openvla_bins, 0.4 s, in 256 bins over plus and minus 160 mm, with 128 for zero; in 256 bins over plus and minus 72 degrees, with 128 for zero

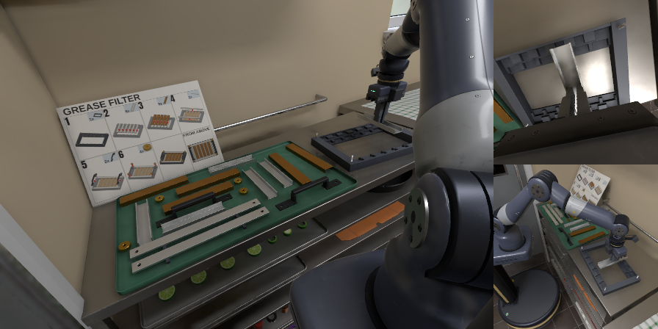R 450 -153 786, 8 82 56, 93 -26 26, 7. Base. Camera 417, -10 -85 -52

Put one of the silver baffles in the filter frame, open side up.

179 129 146 129 130 129 25 128 128 128
